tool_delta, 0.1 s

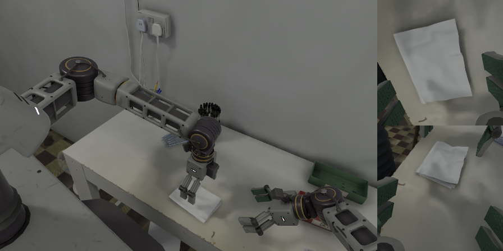R 209 701 467, -72 61 34, 47 6 88, 112. L 59 700 545, -1 100 0, 59 0 81, 112. Camera 770, 2 63 78, 100 -4 0

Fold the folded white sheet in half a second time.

R500500500 L501500500499500502500
